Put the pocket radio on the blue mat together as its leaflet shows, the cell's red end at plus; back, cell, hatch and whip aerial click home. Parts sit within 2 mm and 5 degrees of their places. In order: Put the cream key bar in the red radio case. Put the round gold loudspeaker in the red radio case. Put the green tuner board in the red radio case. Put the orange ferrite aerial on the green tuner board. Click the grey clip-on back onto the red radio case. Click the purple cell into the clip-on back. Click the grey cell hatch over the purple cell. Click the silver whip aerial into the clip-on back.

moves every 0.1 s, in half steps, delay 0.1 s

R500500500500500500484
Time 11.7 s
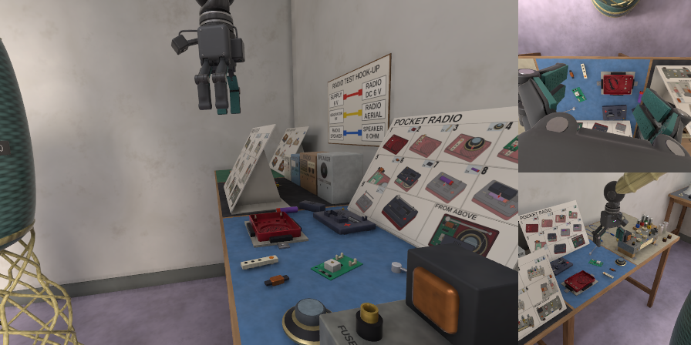C509 R483493383500600500511500599112e402364331

R504512493500496500500
R511530483500490500460
R522554471500484500471
R531578458500476500462
R535592453500474500500
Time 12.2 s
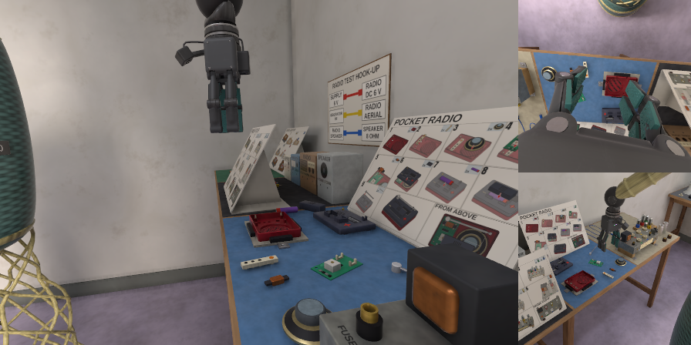C509 R486501378500600500501500600064e407367328

R536598452500474500475
R533602455501474498500e571558469
R529606457500474497500e569562472
R525606461500478497500
R522600471501482498500
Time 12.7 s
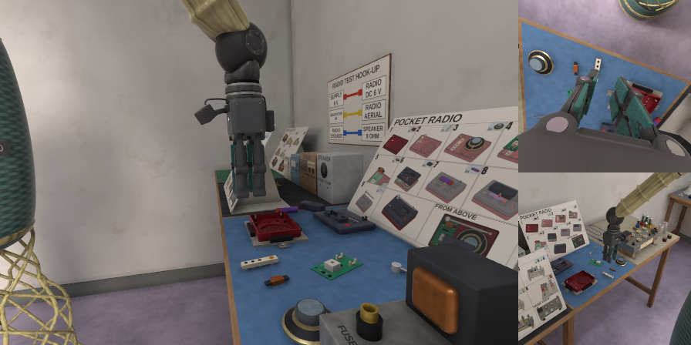C509 R495530365500600500476500597031e426383320

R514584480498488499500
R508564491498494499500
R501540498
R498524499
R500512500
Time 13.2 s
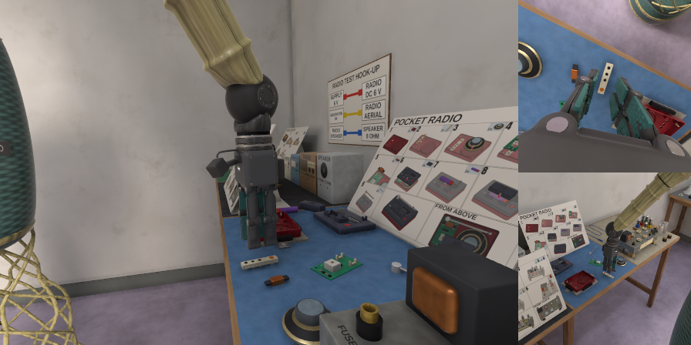C509 R498548361500600500469500595031e438395320

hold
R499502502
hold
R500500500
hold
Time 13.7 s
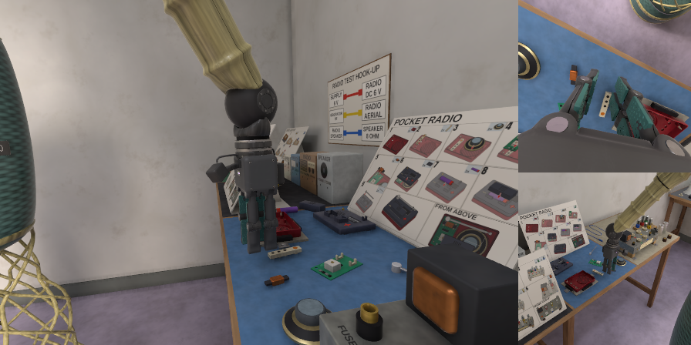C509 R498550361500600500469500595031e439396321

hold
R502498501501500498496
R512492510502498494500
R527484521506496487491
R544482532508496478500
R554486538509494474500
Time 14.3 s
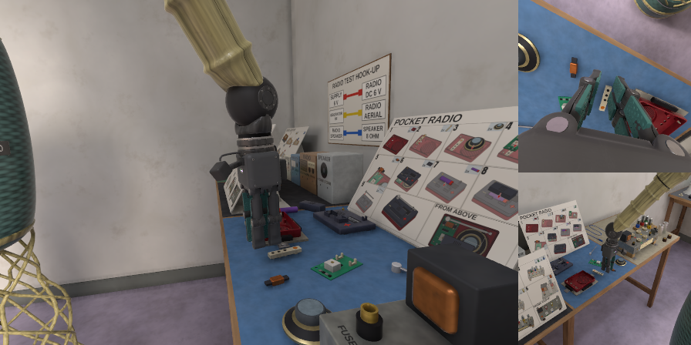C509 R501548364505600502467500594021e438395322

R548492533508494478500
R535500524507496482500
R519506511
R506510502501500496500
R502510501
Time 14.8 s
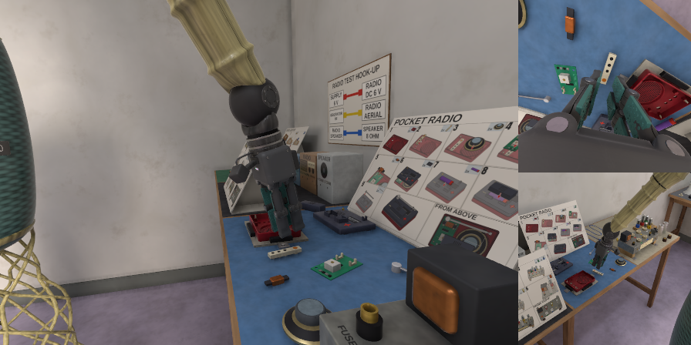C509 R512547371522597509464500593021e438395328

hold
hold
hold
R500500500
hold
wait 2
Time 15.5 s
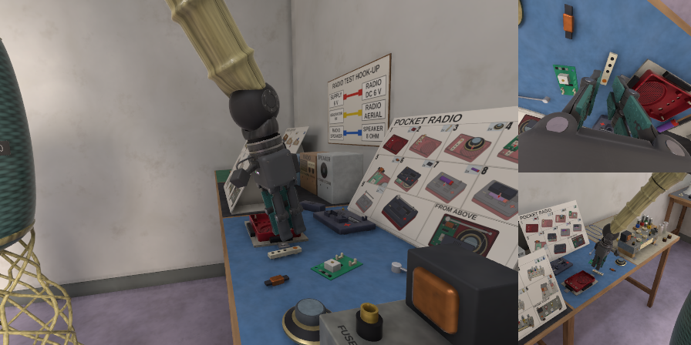C509 R512548371523597509464500593021e438396329

R498520499
R497538500
R499540502
R500530500
R498516499
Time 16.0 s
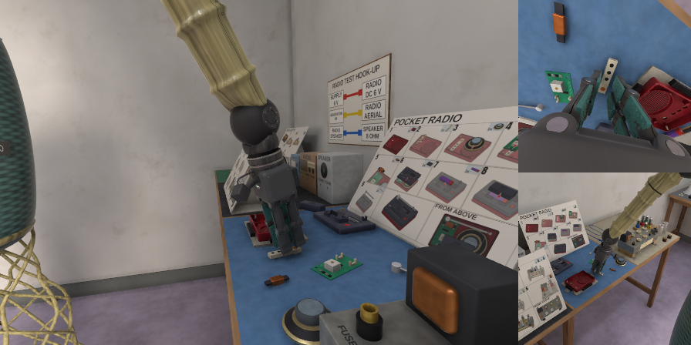C509 R512555371522597509464500593021e441399332

hold
hold
R500500500500500500478
hold
hold
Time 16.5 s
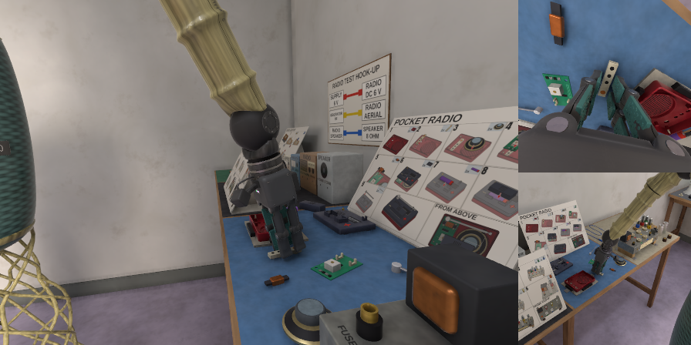C509 R512557371523597509464500593017e442401332

hold
hold
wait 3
Re503502490
Re507506477
R500500500e509510465
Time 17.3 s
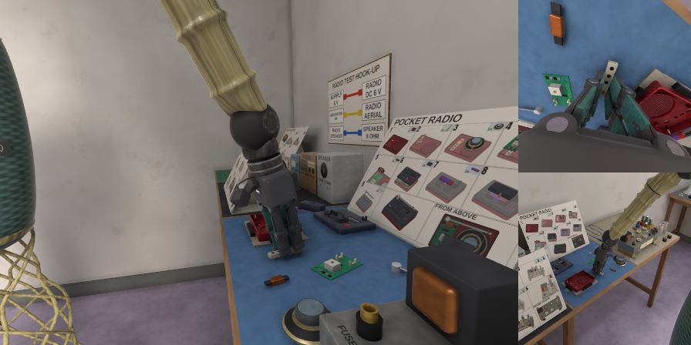C509 R512557371523597509464500593013e442401331

Re509512458
Re511514454
Re512516449
Re512520449
Re513522445
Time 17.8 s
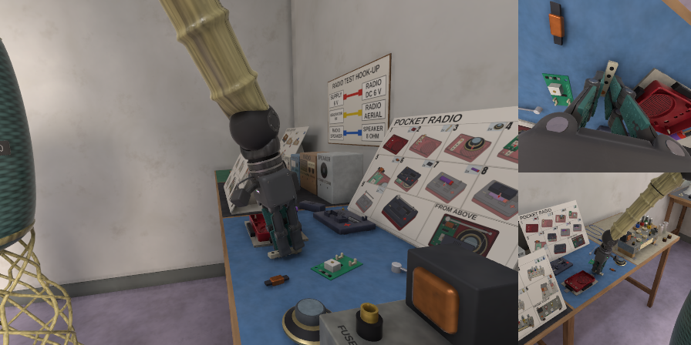C509 R512557371523597509464500593013e444404320

Re512526439
Re512532437
R500498500e511534438
R500492500500500500500e505520457
R500484503e497500482
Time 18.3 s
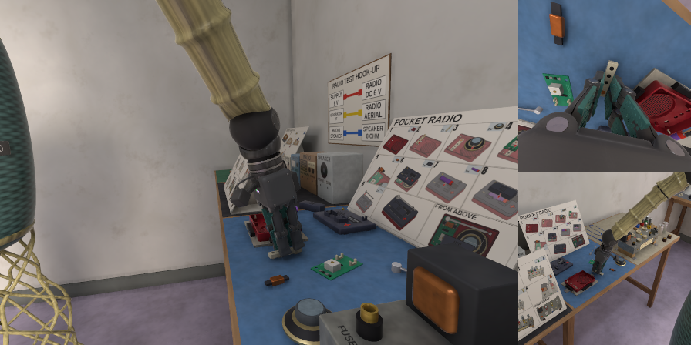C509 R512557371523597509464500593013e447412304

R497470516500502500500e493486499
R494456532500504500500e488476514
R491454563500508500500e491474545
R486462593499512502500e496478573
R483472609499514502500e497482592
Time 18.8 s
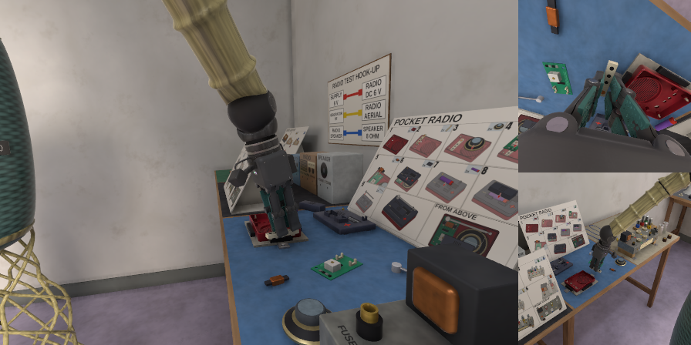C509 R511548378523597509467500594013e446408306

R483482612500514500500e498488598
R484492605501512498500e499498594
R486502593501512498500e499506584
R489512572500510500500
R492518549
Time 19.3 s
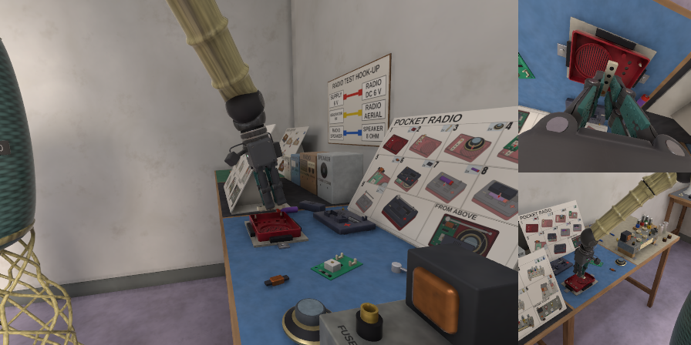C509 R507544407524597505479500598013e445406331

R496518523503502500500
R499516504
R500510497
R500504500
hold
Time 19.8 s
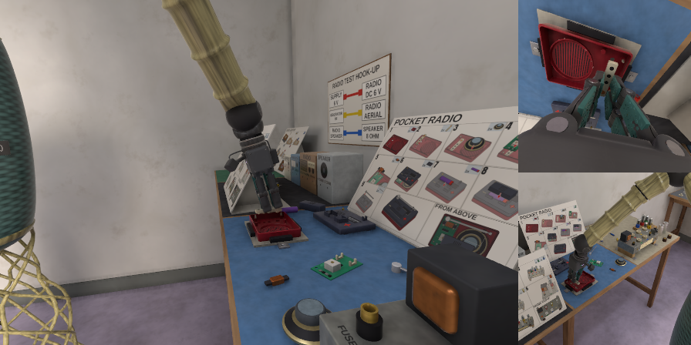C509 R506548413524597505482499598013e446408339

R500500500
hold
hold
hold
R499512502
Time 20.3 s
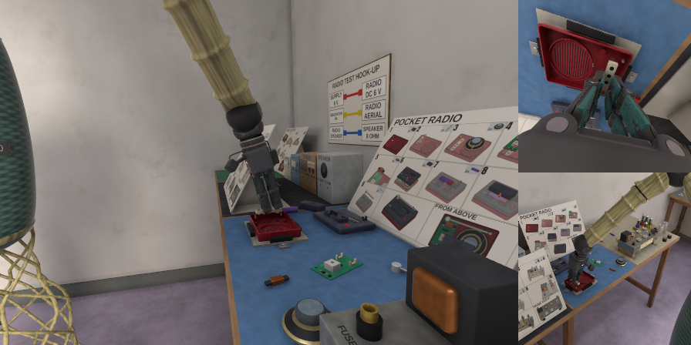C509 R506549413524597505482500598013e446409339

R499524502
R500528500
R500522500500498497500
R498516499e505508507
R497512500500500500500e506510500
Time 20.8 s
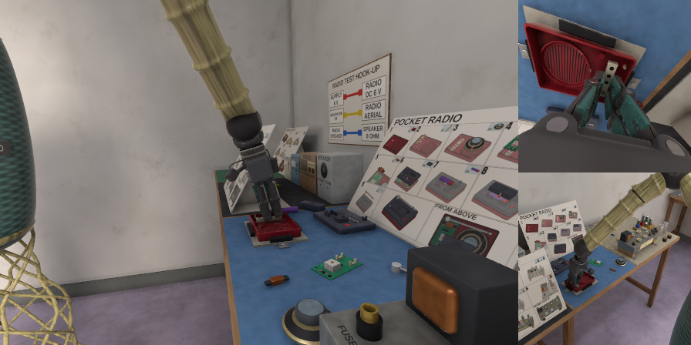C509 R506554414525597505481500598013e447411342

hold
R500502500
hold
hold
R500502500500500500510
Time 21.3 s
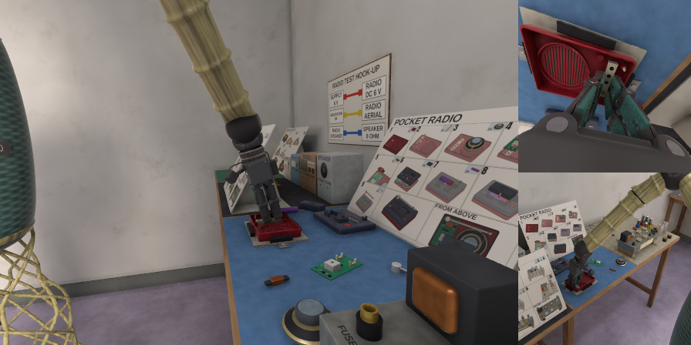C509 R506555413524597505481500598013e448412342

R500502500500500500507
hold
hold
hold
hold
R500490500
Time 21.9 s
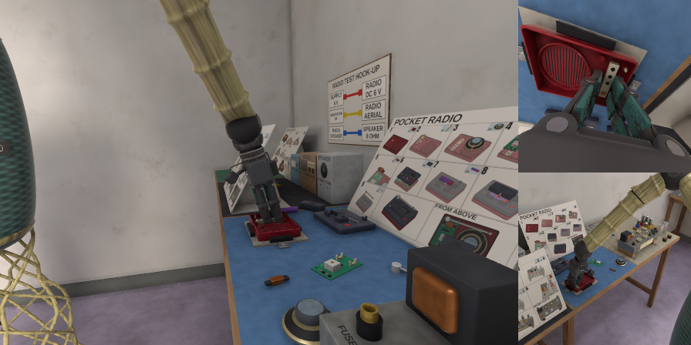C509 R506556413524597505481500598020e448412342

R500480500
R500474500
R501472496500500500504
R502474476500502503500
R504478449500504506509e500488445
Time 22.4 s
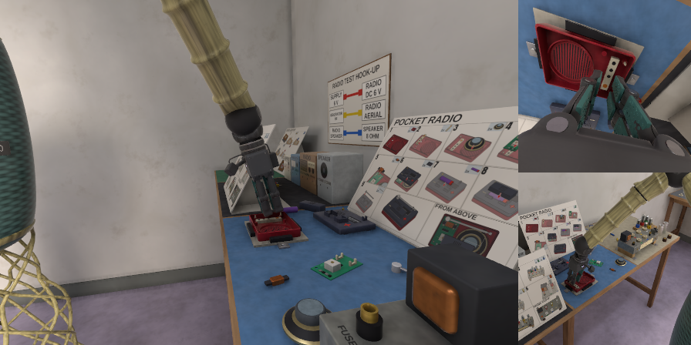C509 R506550412524597505482500598024e446409340

R508482417499508507500e502492420
R511486391501510508507e501494401
R513490380499512510500e499498394
R512492378499512510505e497502395
R510494380499510510500e493504397
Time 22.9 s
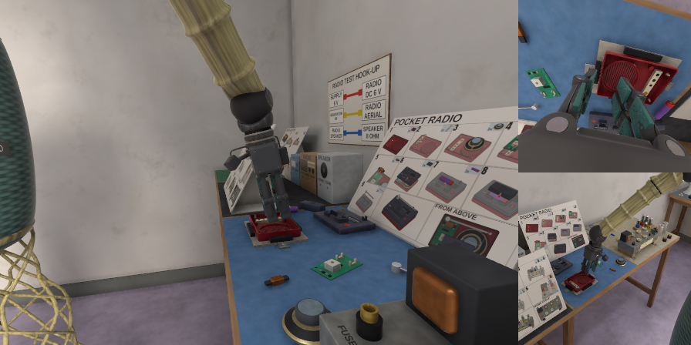C509 R508545386517598503490498600041e446406317

R510494380498510512505e489508402
R512496378498512512500e487512407
R513498380499512510504e483512409
R513498380498512509500e482514413
R512498381497512510500e481516421
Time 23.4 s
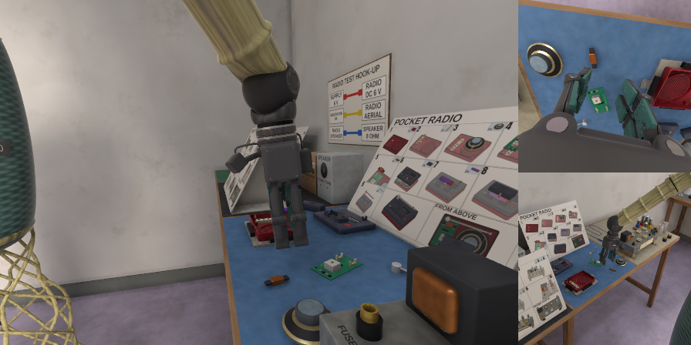C509 R511544352508600502501498600052e442409290

R511502388497510510500e482516429
R509504400498508509500e485516440
R507506421498508506500e490514457
R504510449497506503500
R504512474
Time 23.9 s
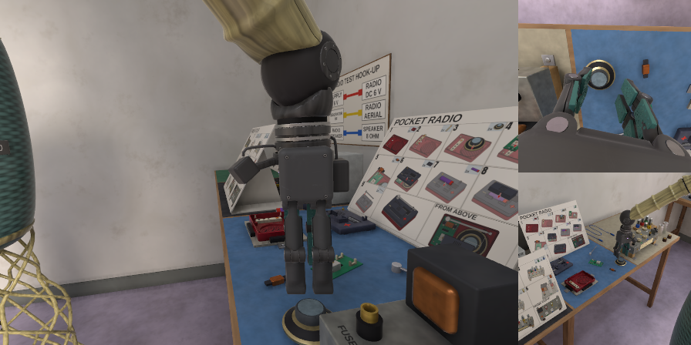C509 R513546325501600500510500600052e437413271

R502514494499500502500
R502510501
R500504503
R499500502
hold
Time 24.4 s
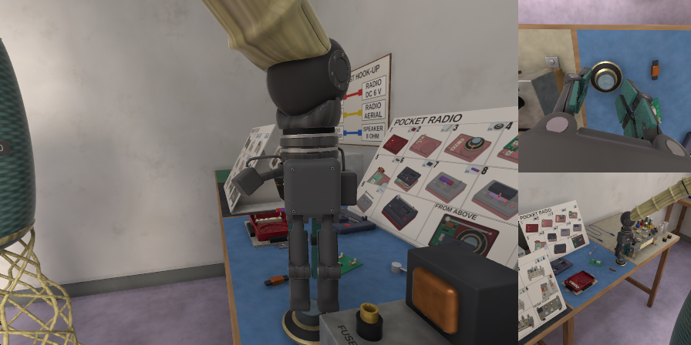C509 R514548323500600500510500599052e438415270

hold
R499516502
R499532504
R499532504
R499524502
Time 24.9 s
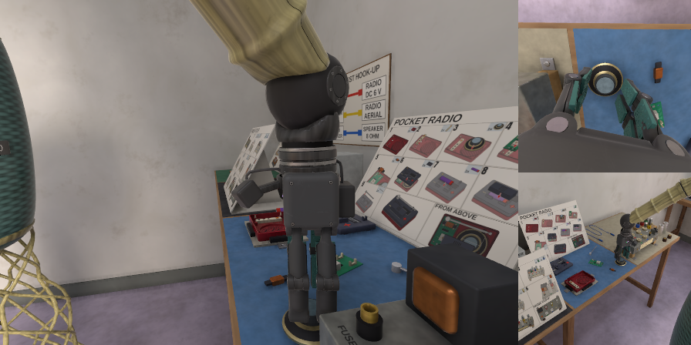C509 R514553324500600500510500599052e439417271

R497512500
hold
hold
R502500501500500500460
R500500500500500500460
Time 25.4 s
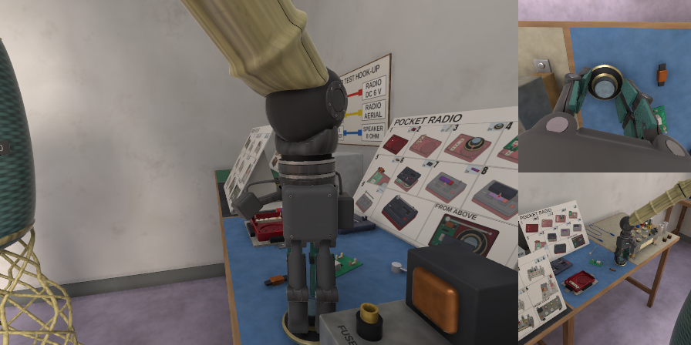C509 R513555324500600500510500599052e441418272

R500500500500500500460
R500498500500500500462
hold
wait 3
R499492502
R499484504e494494495
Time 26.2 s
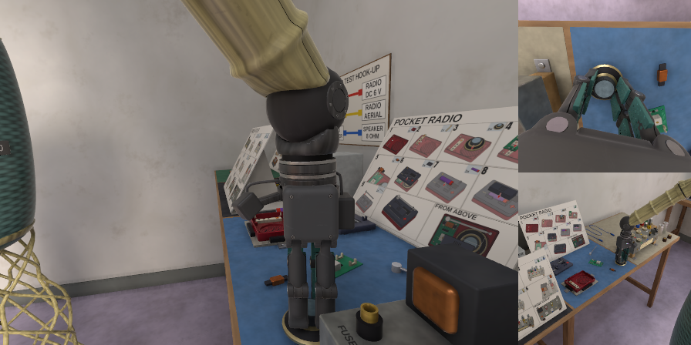C509 R514555324500600500510500599035e441418272

R498474524500492500500e496492502
R495468549500484500500e501488517
R492470580500476500500e510488538
R491476606500468500500e518494550
R490484613500464500500e524500558
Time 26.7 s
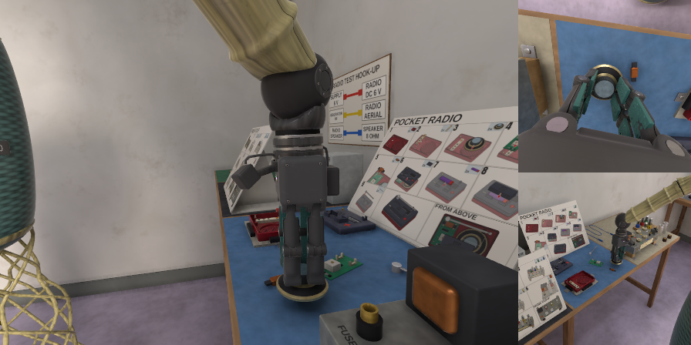C509 R512548337500600500496500600035e441415275

R489488614500462500500e524504558
R489490614500462500500e525508560
R489490614501464498500e523510562
R489492617503464500500e524514565
R489496614502464501500e525518566
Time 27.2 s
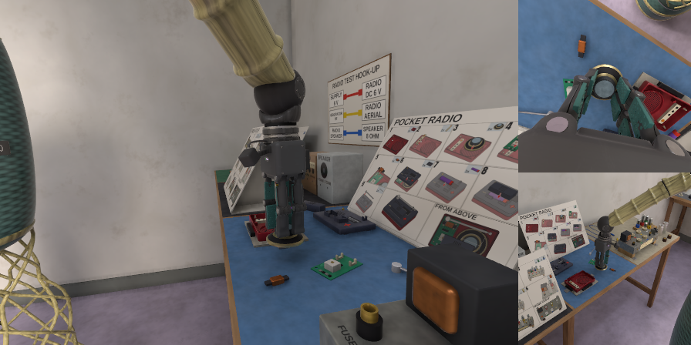C509 R510545369500600499461501592035e448416292

R491500606500466500500e522518564
R491502597501468498500e520520559
R492506574501476498500e516520546
R496508551501484498500
R499512526
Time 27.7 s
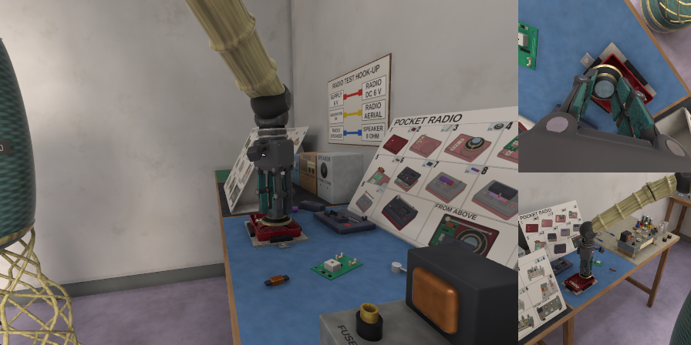C509 R508545394500600499437501577035e454422310

R498514509
R500510500
R500504497
hold
hold
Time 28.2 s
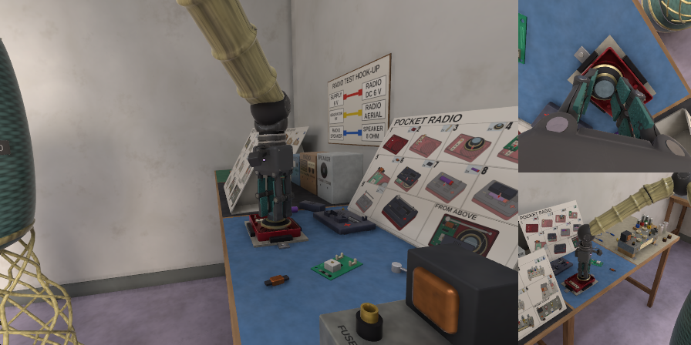C509 R508548396500600500435500576035e455424312

hold
R499512502
R496524502
R496524502
R499514502
R500506500
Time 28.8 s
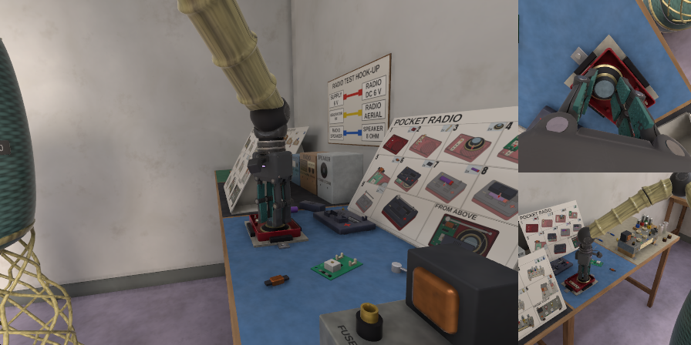C509 R507552397500600500435500576035e456425313

R500502500
hold
hold
R499502502500500500511
hold
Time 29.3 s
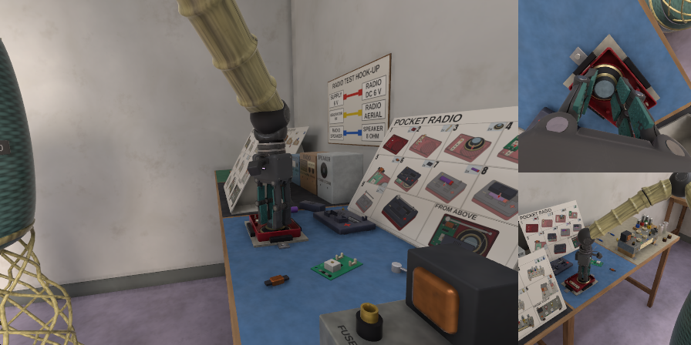C509 R507553397500600500435501576035e456425314

hold
hold
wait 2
R500484500
R503470497e492486488
R513468479503502497500e491486474
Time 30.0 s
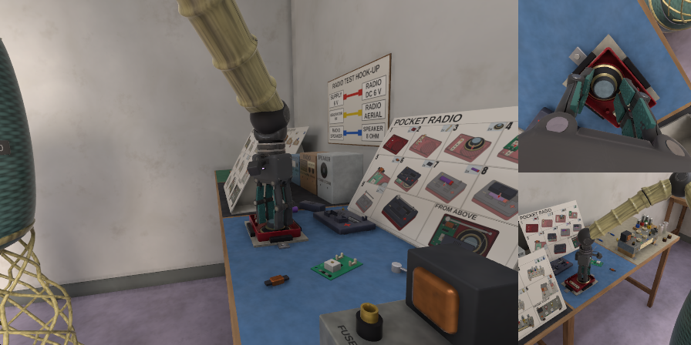C509 R507552397500600500435500576046e455425314

R525476455504504493497e490486457
R541484430506506490500e486488436
R553490411510508488497e484494420
R558494402512508486500e481498415
R557498399512508486497e481502418
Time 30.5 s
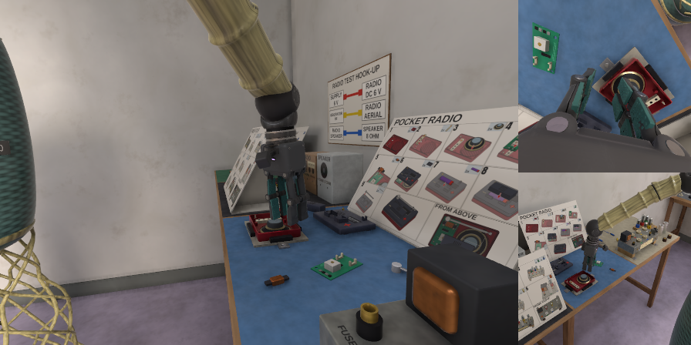C509 R516546382508600505439501579040e452422300

R554502406510508485500e483508425
R549506418509508487500e485512435
R536510439508506491500e491514453
R525512458505504494500e495512469
R511516481e500510487
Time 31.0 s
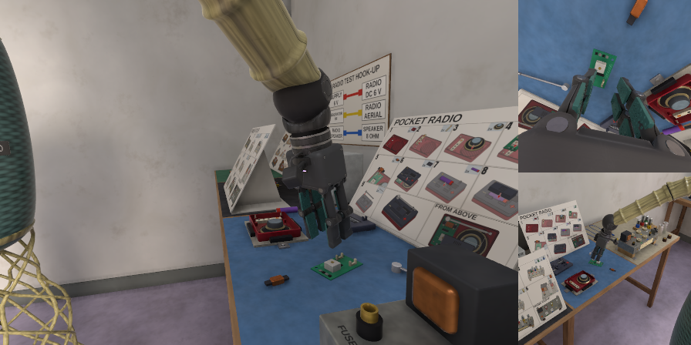C509 R529547359520597513445500583037e448424280

R502516494e503508500
R500510500e502502504
Re500500503
hold
R499500502
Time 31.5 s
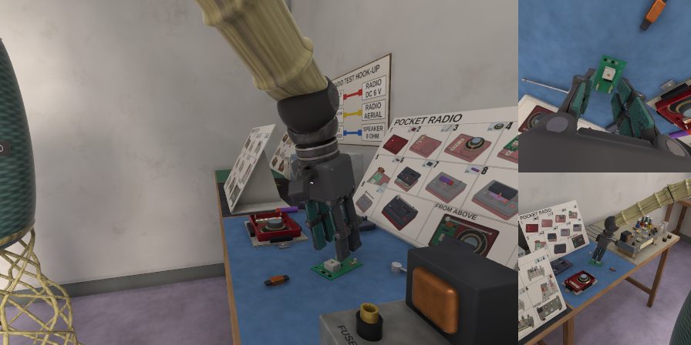C509 R531550356521597514445500584037e448426279

hold
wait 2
R500516503
R499532504501502498500
R499534504
R499524502500500500500
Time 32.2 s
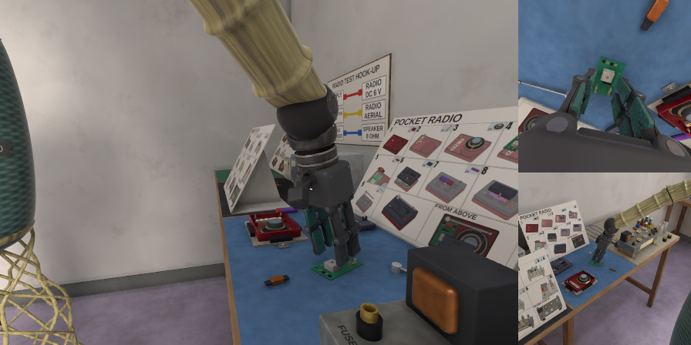C509 R531554356522597514446500584037e449428280

Re506512500
R500504500
hold
R499500502500500500463
hold
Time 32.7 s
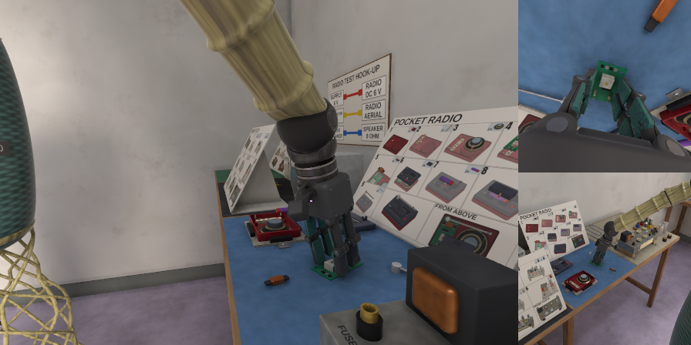C509 R531557356522597514446500584037e450430281

hold
R500500500
hold
hold
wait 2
R500492500
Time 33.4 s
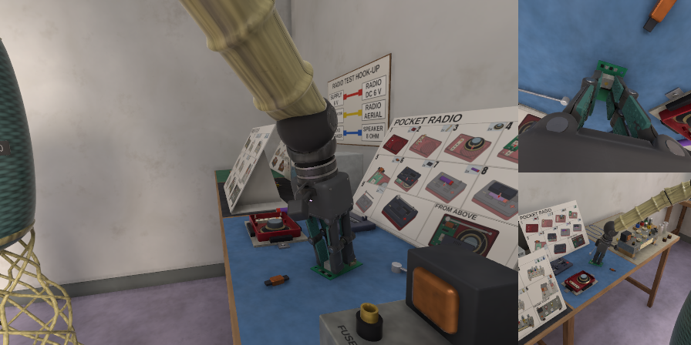C509 R531557357522597514446500584019e450430281

R497482503
R490470521500506500500
R479464543500514500500
R463464574497520500500e496444570
R451466595497526500500e496440594
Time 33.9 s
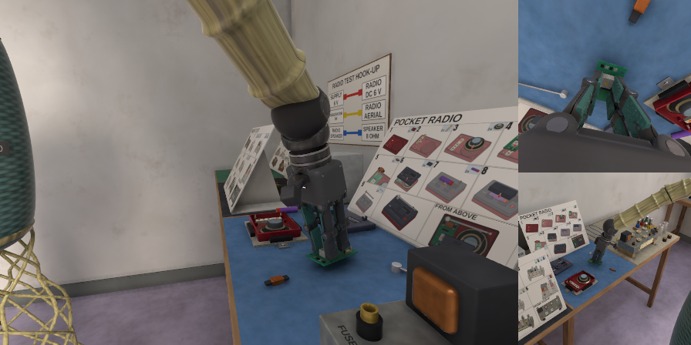C509 R529551361523596514450499587019e449424285

R446472606499528502500e493440610
R445478608500528500500e491446616
R445486608500524500500
R445488608500520500500
R446494604500516500500e485476603
